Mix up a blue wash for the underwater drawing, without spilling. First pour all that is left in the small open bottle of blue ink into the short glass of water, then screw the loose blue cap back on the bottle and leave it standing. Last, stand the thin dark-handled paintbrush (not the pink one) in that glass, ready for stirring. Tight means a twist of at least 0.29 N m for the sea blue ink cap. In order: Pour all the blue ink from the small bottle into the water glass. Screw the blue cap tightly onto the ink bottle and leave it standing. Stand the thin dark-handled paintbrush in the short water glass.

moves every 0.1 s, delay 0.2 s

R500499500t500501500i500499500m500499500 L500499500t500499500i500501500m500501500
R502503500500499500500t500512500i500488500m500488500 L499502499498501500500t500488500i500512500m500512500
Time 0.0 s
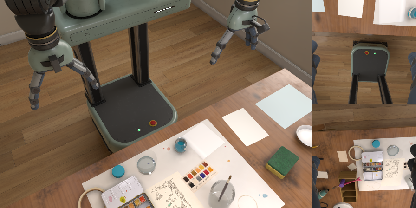C549 R443611361500600500586500551126t500425646i512574647m488574647e441559384 L558619410500600500414500449126t500575645i512426647m488426647e548565432

R504509499500498500500 L497506498496503500500i500512500m500512500
R509520497500496500500t500511499i500489499m500489499 L494514496492506500500t500489500i500511500m500511500
R513532495500493500500t500507499i500490499m500490499 L490523493487510500500t500493499i500511499m500511499
R518545493500490500500t500506500i500489500m500489500 L486532490482514500500t500494500i500511500m500511500
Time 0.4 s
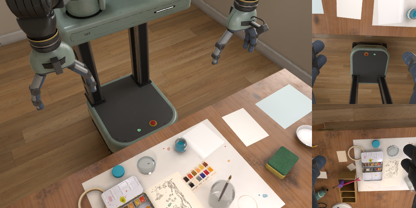C549 R444613360500600500585500552110t500436646i512563647m488563647e441560384 L557620409500600497413499451110t500564646i512437647m488437647e547565432

R521556492500488500500t500506500i500488500m500488500 L483539488477518501500t500494500i500511500m500511500
R524563491500487500500t500506500i500488500m500488500 L482544487475519501500t500494500i500510500m500510500
R526566490500487500500t500507500i500488500m500488500 L481546486473520501500t500493500i500505500m500505500
R526567490499486500500t500508500i500495500m500495500 L481547485473520500500t500492500i500505500m500505500
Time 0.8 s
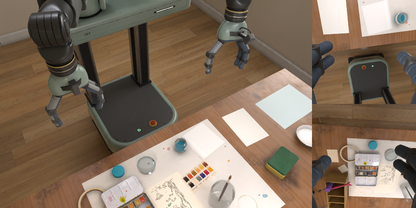C549 R450629358500600500579500562090t500443646i512550647m488550647e445571382 L552631405497597476406489467091t500557646i512449647m488449647e544575440

R526567490499486500500t500509500i500495500m500495500 L481547485472520500500t500496500i500501500m500501500
R526567490499486500500t500509500i500497500m500497500 L481547485473520500500t500495501i500508500m500508500
R526566490500486499500t500505500i500499500m500499500 L481547486473520501500t500498500i500501500m500501500
R524562491500487499500t500505500i500493500m500493500 L482547485473520501500t500496500
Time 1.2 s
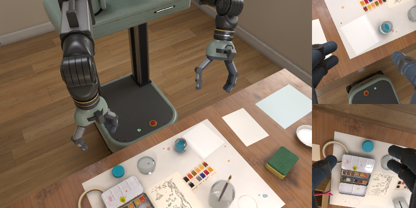C549 R459652354500600500567500574072t500453646i512542647m488542647e453590379 L545648399487585449402483495079t500550646i512454647m488454647e542594451

R521556492500488499500t500504500i500498500m500498500 L482547485473520501500t500491499i500505500m500505500
R517544494499491500500t500509499i500493499m500493499 L483548484473520500500t500499500i500499500m500499500
R513532495499493500500t500502500i500502500m500502500 L483548484473520500500t500501500
R508519497i500502500m500502500 L484545485474518500500t500503500
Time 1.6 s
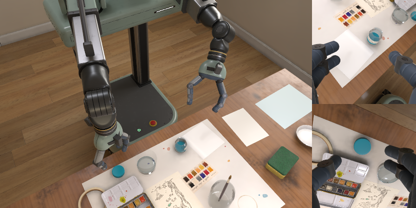C549 R467674351500600500555500583062t500459646i512538647m488538647e460608375 L538663393472566430404484524068t500544646i512458647m488458647e543615457

R504509499500498500500 L486540486476517500500i500498500m500498500
L488532489481513500500
L491523492486510500500
L495513495491506500500
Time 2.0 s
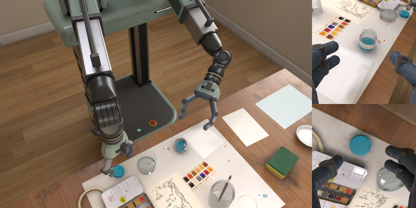C549 R470680350500600500551500586061t500460646i512539646m488539646e463616374 L532678388456544422412495547073t500546646i512456647m488456647e547639456

hold
L499501499
hold
hold
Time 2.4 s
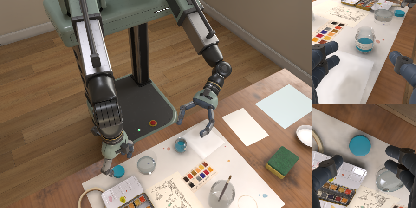C549 R470681350500600500551500586061t500460646i512539646m488539646e463616374 L530683386450536421415500553073t500546646i512456647m488456647e549649453

hold
hold
hold
R500498500
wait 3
R500501500 L498500497t500495500i500505500m500505500
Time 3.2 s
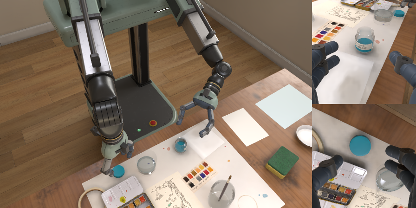C549 R469680350500600500551500586061t500460646i512539646m488539646e463616374 L530683386450536421416500554073t500546646i512456647m488456647e549649453

R499505499t500507499i500495500m500495500 L495502494
R497511498t500504500i500496500m500496500 L491505488
R495515497t500509499i500493500m500493500 L487508482t500495500i500505500m500505500
R495518497t500501500i500499500m500499500 L486510479t500499500i500501500m500501500
R496519498t500499500 L486511478t500492499i500506499m500506499
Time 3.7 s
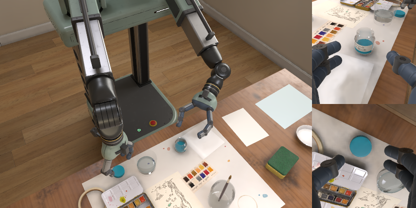C549 R469682350500600500551500586055t500464645i512536646m488536646e462617373 L529684384450536421416500554065t500542646i512460647m488460647e548650452

R497518499 L487510480t500497500i500502500m500502500
R498515499 L489508483t500492499i500507499m500507499
R499511499 L491506487t500501500i500500501m500500501
R500507500 L494504491i500499500m500499500
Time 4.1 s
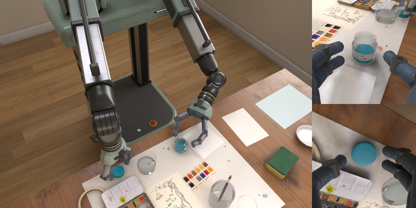C549 R468688349500600500551500586052t500466645i512534647m488534647e461623372 L524687378450536421416500554057t500537645i512463646m488463646e545654445

Rt500499500
Li500499500m500499500
hold
hold
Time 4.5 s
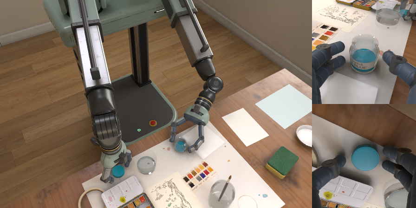C549 R467691349500600500551500586053t500465645i512535646m488535646e461625372 L521689373450536421416500554055t500536645i512464647m488464647e543656441

Rt500512500i500489500m500489500 Lt500488500i500512500m500512500
hold
Rt500512500i500488500m500488500 Lt500488500i500512500m500512500
Rt500512500i500488500m500488500 Lt500488500i500512500m500512500
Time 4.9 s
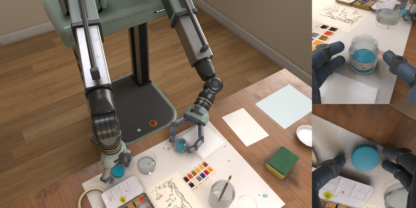C549 R467691349500600500551500586051t500466645i512534646m488534646e461625372 L521689373450536421416500554052t500535645i512466647m488466647e543656441

Rt500502500i500499500m500499500 Lt500496499i500503499m500502499
Rt500508497i500496498m500496498 Lt500491497i500507498m500506498
Rt500514495i500492497m500492497 Lt500485494i500511496m500510496
Rt500516494i500490497m500490497 Lt500484494i500512496m500512496
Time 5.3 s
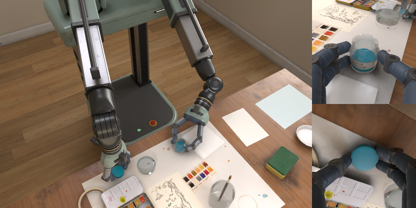C549 R467691348500600500551500586034t500474647i512525647m488525647e461625372 L521689373450536421416500554037t500528647i512474648m488474648e543656441

R500499501i500488497m500489497 L500497500t500483494i500514496m500513496
R500495500 L500494500
R500487501500499500500 L500487500t500484495
R501476503500497500500m500488497 L500479500500501499500
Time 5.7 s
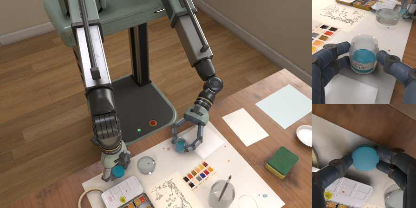C549 R467691349500600500551500586033t500475645i512525646m488525646e461625372 L521689373450536421416500554035t500526645i512474647m488474647e543656441

R501466508500493500500 L500469500499502497500
R503458514500488500500 L500462500498502495500
R504456523500485500500 L498459498497503493500
R506459533500483500500 L494461494497504490500
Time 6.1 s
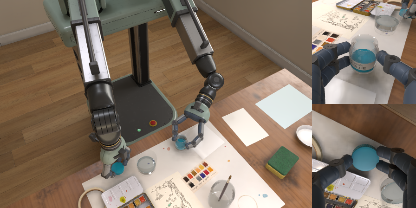C549 R468685349500600500549500587033t500475645i512525646m488525646e461620373 L521684373450536422416501554035t500526645i512474647m488474647e543650441

R508467543500483500500 L488467488496506488500
R509476552500484500500 L482475482495506487500
R509484554500486500500 L477484477494506486500
R509489552501489500500 L473491473494506486500
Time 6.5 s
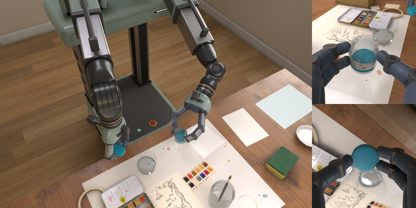C549 R469671359500600500531500595033t500475645i512525646m488525646e462608383 L519671371450539423419512558035t500526645i512474647m488474647e541638440

R507492543501491500500 L470494471494507487500
R506494532501494500500 L469497470495507487500
R504496520500496500500 L470497471495506487500
L473497474495505488500
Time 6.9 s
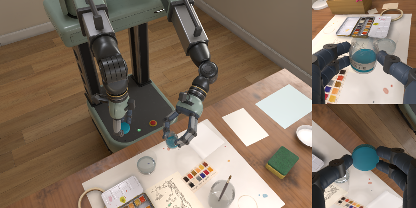C549 R472667375500600500518500598033t500475645i512525646m488525646e464604400 L512667364451542423426527562035t500526645i512474647m488474647e534634432

R501498504 L478497479496504491500
R500499501 L484498485497503494500
L491499490498502496500
L495499495
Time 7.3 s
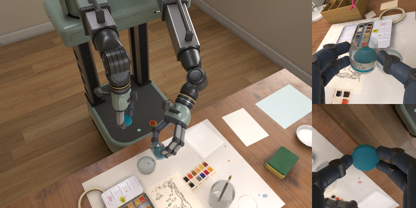C549 R473666382500600500514500599033t500475645i512525646m488525646e464603405 L501666353452544425436542565035t500526645i512474647m488474647e525632423

hold
hold
hold
L501499500500501498500t500481494i500516495m500515496
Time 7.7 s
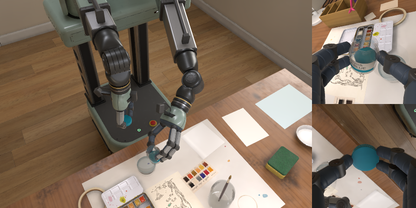C549 R473666382500600500514500599033t500475645i512525646m488525646e464603405 L499666351452545425439545566035t500526645i512474647m488474647e523632420

L501499500499502496500t500475490i500521493m500520494
L501500500498505492500t500474490i500522493m500521494
L501501499497507489500m500521493
L502502498496509485500
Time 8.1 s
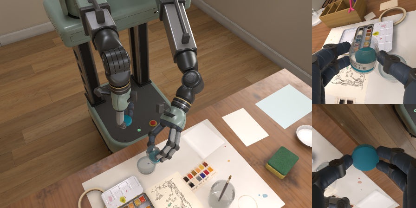C549 R473666382500600500514500599033t500475645i512525646m488525646e464604405 L499666351452546425441546566035t500526645i512474647m488474647e523632420

L502502498496510483500
L502502498495511481500
L501503497494511481500
L501503497493512481500
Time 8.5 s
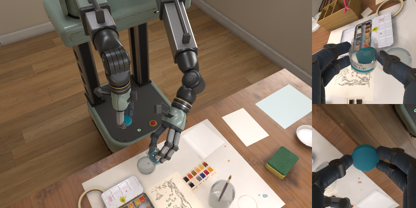C549 R473666382500600500514500599033t500475645i512525646m488525646e464604405 L499667350452549427453555568035t500526645i512474647m488474647e523630418

L500503497493512482500
L499502498492512482500
L498502498492512484500
L498501498491511485500
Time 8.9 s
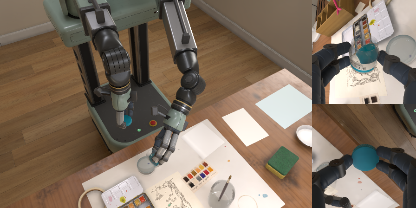C549 R473666382500600500514500599033t500475645i512525646m488525646e464604405 L500669349455555430479570568035t500526645i512474647m488474647e523629416

L498500498491511486500
L498500499490511487500
L498499499490510488500
L498499499489510489500
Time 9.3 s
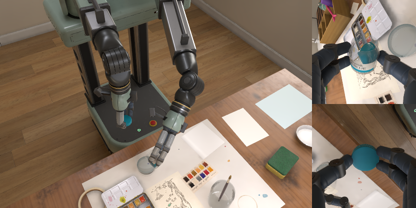C549 R473666382500600500514500599033t500475645i512525646m488525646e464604405 L499669348456556430502578562035t500526645i512474647m488474647e522629415

L497499499489509489500
L497499500489509490500
L497499500488509490500
L498498501488509491500
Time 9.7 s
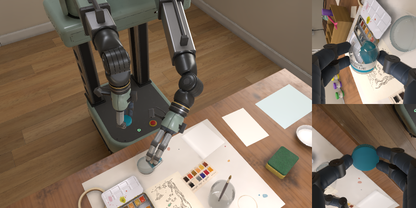C549 R473666382500600500514500599033t500475645i512525646m488525646e464604405 L498669348455554429520584550035t500526645i512474647m488474647e521630415

L498498501488508491500
L498498501488507491500
L498499501487507491500
L498499501486507491500
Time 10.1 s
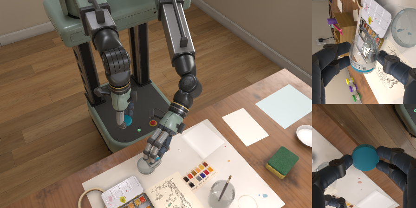C549 R473666382500600500514500599033t500475645i512525646m488525646e464604405 L497669348453549427534587536035t500526645i512474647m488474647e521632416

L498500502486507492500
L498500502486507492500
L498499503486506492500
L498499503485506492500
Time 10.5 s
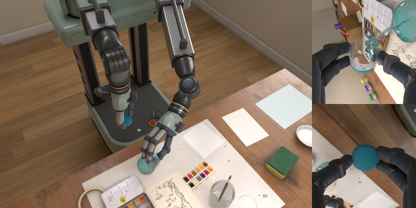C549 R473666382500600500514500599033t500475645i512525646m488525646e464604405 L496669348452542423546587519035t500526645i512474647m488474647e521636418

L498499503485505492500
L498500503484505492500
L498499503484505492500
L498500504484504492500
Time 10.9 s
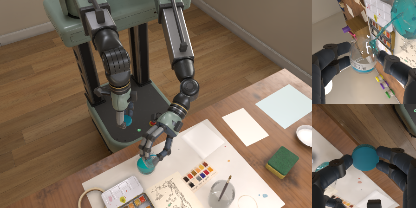C549 R473666382500600500514500599033t500475645i512525646m488525646e464604405 L495669349449533420555584500035t500526645i512474647m488474647e522640421

L498499504484504493500
L499499504485503493500
L499499503487503494500
L499499503490502495500
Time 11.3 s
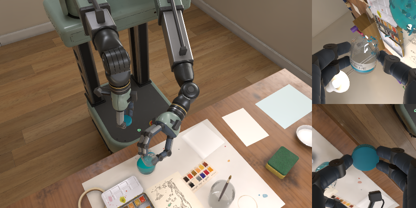C549 R473666382500600500514500599033t500475645i512525646m488525646e464604405 L494669350448523418562577482035t500526645i512474647m488474647e522645423

L499499502493501497500
hold
hold
L500499500499500500500
